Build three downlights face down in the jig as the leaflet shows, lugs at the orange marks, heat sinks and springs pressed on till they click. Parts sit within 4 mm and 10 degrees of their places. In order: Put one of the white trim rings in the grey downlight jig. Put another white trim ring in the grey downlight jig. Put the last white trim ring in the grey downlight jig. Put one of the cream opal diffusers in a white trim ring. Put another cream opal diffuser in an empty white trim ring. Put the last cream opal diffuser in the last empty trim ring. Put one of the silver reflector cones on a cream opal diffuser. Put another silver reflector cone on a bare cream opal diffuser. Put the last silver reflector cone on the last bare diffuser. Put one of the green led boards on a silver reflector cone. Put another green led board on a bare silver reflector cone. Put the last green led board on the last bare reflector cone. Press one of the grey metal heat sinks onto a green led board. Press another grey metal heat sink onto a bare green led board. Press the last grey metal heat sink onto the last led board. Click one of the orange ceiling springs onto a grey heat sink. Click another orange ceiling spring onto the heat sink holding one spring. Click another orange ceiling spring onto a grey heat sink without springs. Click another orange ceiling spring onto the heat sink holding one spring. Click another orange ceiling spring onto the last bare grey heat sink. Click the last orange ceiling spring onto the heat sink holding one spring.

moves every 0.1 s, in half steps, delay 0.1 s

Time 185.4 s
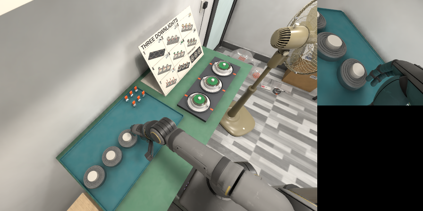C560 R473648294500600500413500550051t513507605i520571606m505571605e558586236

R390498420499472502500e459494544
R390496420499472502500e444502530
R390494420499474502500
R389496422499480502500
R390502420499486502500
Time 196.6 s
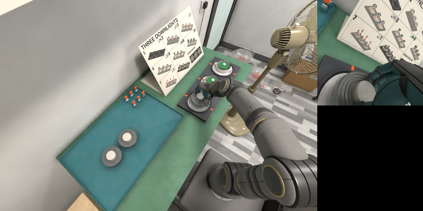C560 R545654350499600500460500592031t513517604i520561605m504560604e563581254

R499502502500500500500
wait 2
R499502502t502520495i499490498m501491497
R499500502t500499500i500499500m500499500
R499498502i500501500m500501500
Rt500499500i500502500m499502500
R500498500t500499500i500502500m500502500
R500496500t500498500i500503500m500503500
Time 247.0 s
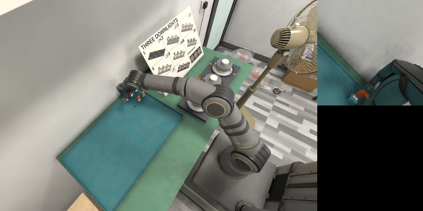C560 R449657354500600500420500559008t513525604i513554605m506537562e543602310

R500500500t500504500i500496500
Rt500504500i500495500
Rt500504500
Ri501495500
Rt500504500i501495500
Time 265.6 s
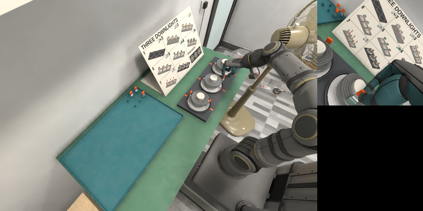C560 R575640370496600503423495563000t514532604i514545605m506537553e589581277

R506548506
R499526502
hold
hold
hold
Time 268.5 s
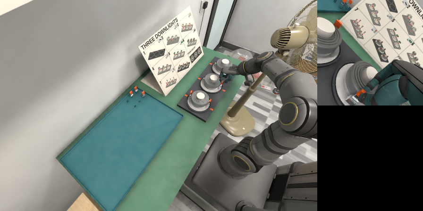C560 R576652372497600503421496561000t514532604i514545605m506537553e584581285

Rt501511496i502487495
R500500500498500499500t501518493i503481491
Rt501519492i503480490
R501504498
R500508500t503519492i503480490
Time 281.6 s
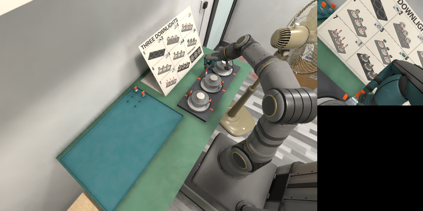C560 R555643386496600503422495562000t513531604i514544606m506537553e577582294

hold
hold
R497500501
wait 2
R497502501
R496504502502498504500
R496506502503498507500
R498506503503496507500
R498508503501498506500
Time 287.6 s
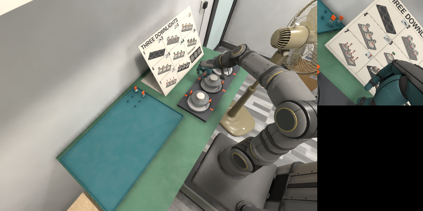C560 R546644373492600505421490560008t513525604i513554605m506536561e582581282

R420498389
R420498389495500497500
R413500397498500496500
R404500405498500496500
R390500427498500496500
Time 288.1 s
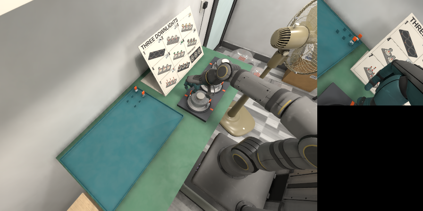C560 R529643349495600503421494561008t513525604i513554605m506536562e589582266

R378500453495500497500
R371500489
R369502521497502498500
R373500550497502498500
R378502568
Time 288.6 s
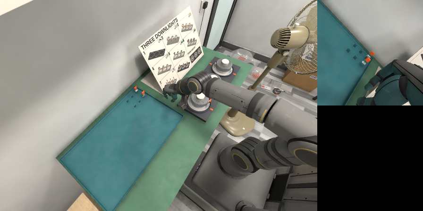C560 R503643340499600502421498561008t513525604i513554605m506536562e581581272

R383506579497500498500
R389512580
R403520575
R419528564
R446532546
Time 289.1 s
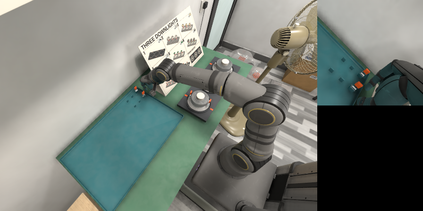C560 R478644355501600499421501561008t513525604i513554605m506536562e564585297

R470530528
R490520515
hold
hold
hold
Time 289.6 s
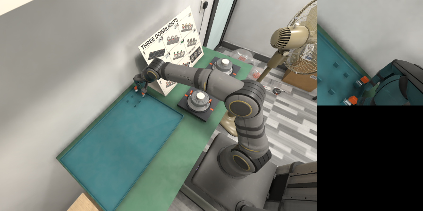C560 R471650361500600500421501561008t513525604i513554605m506536562e557590304

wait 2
R500500500
R502506501
R502516501
R502528504500498500500
R502534504
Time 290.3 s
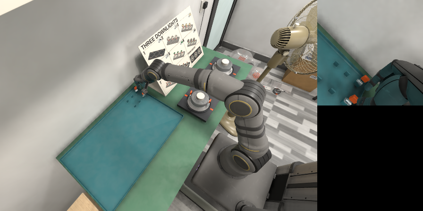C560 R471651361500600500421500561008t513525604i513554605m506536562e557590304

R501534503
R502526501500498500500
R500518500
hold
hold
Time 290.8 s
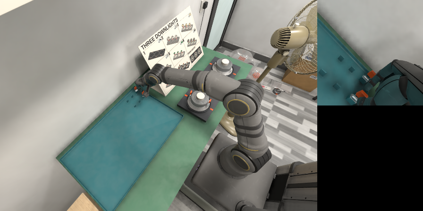C560 R471657361500600500420500560008t513525604i513554605m506536562e557591306

hold
Rt500503500i500498500
Rt500505500i500496500
hold
Rt500505500i500496500
Rt499505500i500496500
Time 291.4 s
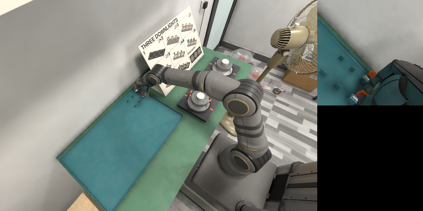C560 R471657361500600500420500560002t513529605i513551605m506536562e557591306

Rt500505500i501496500
Rt500505500i501495500
Rt500502499i500498499
Rt501506497i501494497m500500499
Rt501510496i501490496m500500497
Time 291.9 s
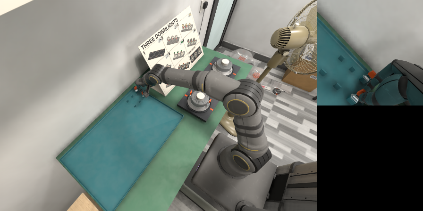C560 R471657361500600500420500560000t513532605i513548606m506536562e557591306

Rt501511496i502490496
Rm500500497
Rm500500497
R502496501
R502492501m500500497
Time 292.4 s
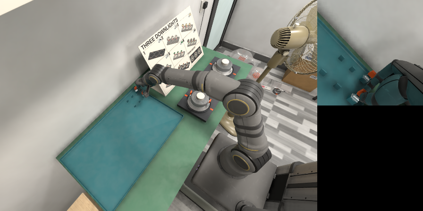C560 R471657361500600500420500560000t513533604i514547605m506537558e557591306

R500486500
R500482500
R500476500m500500498
R502472501
R500466500
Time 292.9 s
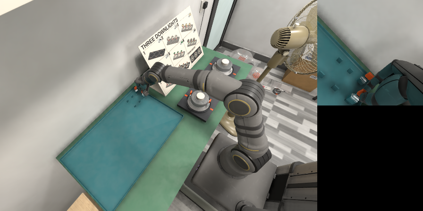C560 R471654361500600500420500560000t513533604i514547605m506537555e557591305

R500462500t502510496i501491497m500501499
R505442496
R516426491
R542418473
R571428451
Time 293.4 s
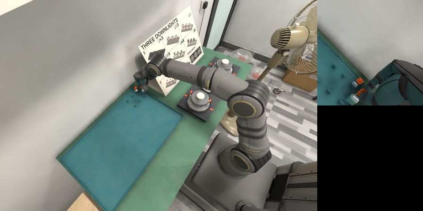C560 R473642360500600500420500560000t513534604i514547605m506537553e559589303

R595450433500500500500
R607470425
R613486424500500500500
R617494429
R622500439500500500500
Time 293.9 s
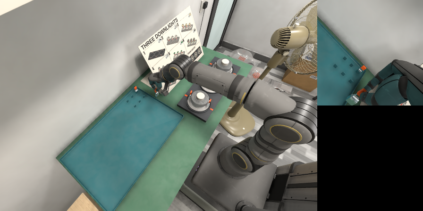C560 R493634346499600501420499560000t513534604i514547605m506538553e574581284

R628502455e560514388
R633502480499500502500
R634500507
R630502536
R624502556
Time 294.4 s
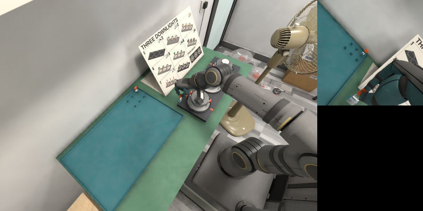C560 R521634339497600502420497560000t513534604i514547605m506538553e587583261

R616502575
R611502586501500498500
R607502592
R604502593
R603502595502502501500
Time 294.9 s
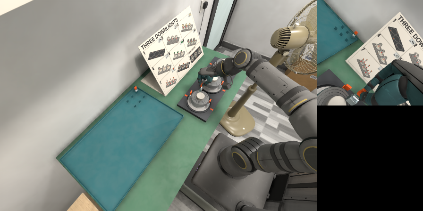C560 R546634355497600502420497560000t513534604i514547605m506538553e589583265

R601502593
R602502592
R602500592
R602500592
R602502592502500501500
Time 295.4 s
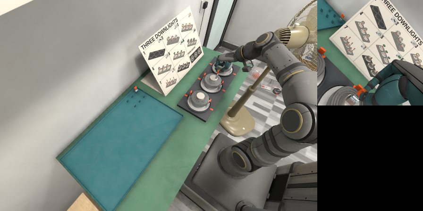C560 R566634373496600502420496560000t513534604i514547605m506538553e583581282

R601504593
R601508593
R601518591503500499500
R595532585t501508497m500500499
R571552564
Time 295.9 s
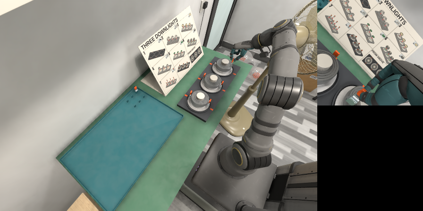C560 R590636395496600502420495560000t513534604i514547605m506538553e580588308

R541566539
R518562517
R504548505
R500526500
hold
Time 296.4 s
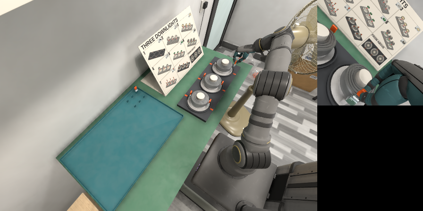C560 R598647402496600503420495560000t513533604i514547605m506538552e584595320

hold
R497500501
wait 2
R498500499501498503500
R497502498501496506500
R497504498
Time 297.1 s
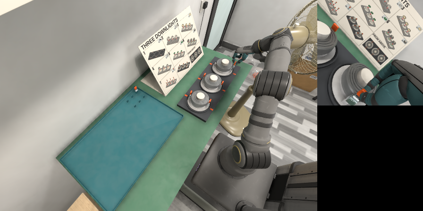C560 R598648402495600503420494560000t513533604i514547605m506538552e584595320

R497506501502498504500
R497506501
R500506500
R498506499
R500506500
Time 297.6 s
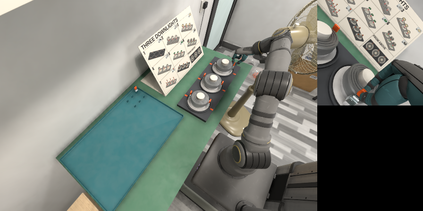C560 R598650402493600504419492558000t513533604i514547605m506538552e584595320

R497508501
R499508502
R497510501
R500510500
R498508499
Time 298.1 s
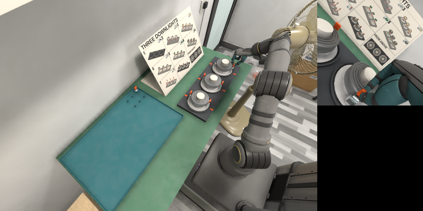C560 R598652402493600504419492558000t513533604i514547605m506538552e584596320

hold
hold
hold
Rt502511496i502488495m500500501
R500500500498500499500t503518493i503482491
Rt503519492i504481490
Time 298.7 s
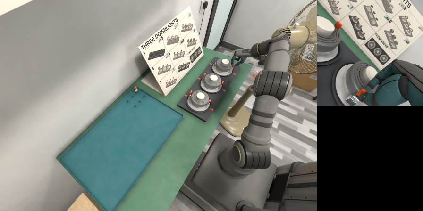C560 R598652401493600504419492558000t513533604i514547605m506538552e584596320

R500504500
R499508502i503481491
R499512502i504482491m500500499
R499512502
R498516499
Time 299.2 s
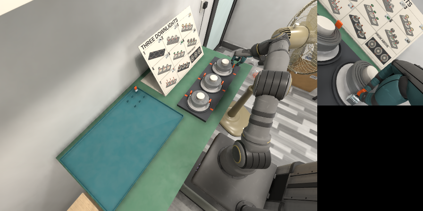C560 R598653401493600504419492558000t513534604i514546604m506538553e584596321

R498518499
R497520501
R499522502
R499524502
R499500502t502520491
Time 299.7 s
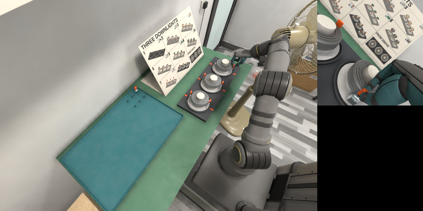C560 R598654401493600505419492558000t513534604i514546604m506538552e584596321

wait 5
Rt501512495i502489495
R499498502t500502499i500498499
Rt500499500i500501500
R499496502t500499500i500501500
R497488501t500498500i500502500
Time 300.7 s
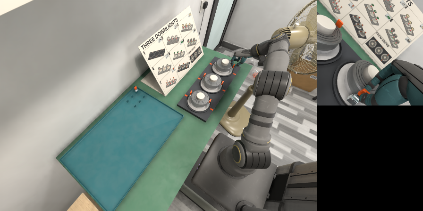C560 R598654401493600504419492558000t512532604i514548604m506538552e584596321

R497480501t500498500i500502500
R497472498t500497500i499503500
R492468494i499501500
R472464477t501497500i500501500m500500502
R451462458t501497500i500501500m500499506
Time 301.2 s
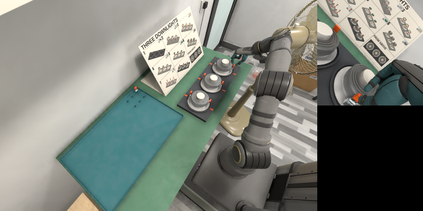C560 R597649401493600504419492558003t512528604i513551605m506538552e584595320

R426468434t500497500i499502501m500499504
R410476421i500502501m500498504
R400486412498498499500m499500505
R398492411i500501500
R398496411
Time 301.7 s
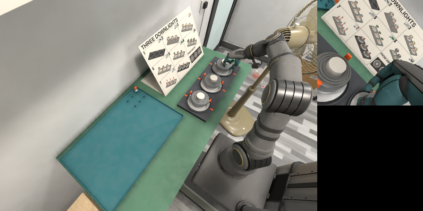C560 R580643386494600504419493558006t513525604i513553605m505536559e580585302

R398498411497500498500
R398498411m500500501
R397500410
R398500411498498499500
R398500411498498499500
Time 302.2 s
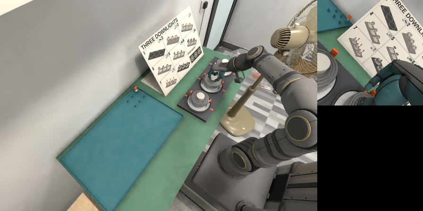C560 R558643366495600503419494559007t513525604i513554605m505536562e585581278

R397498413
R397498413497500498500
R396498414
R394500418
R388500430498498499500
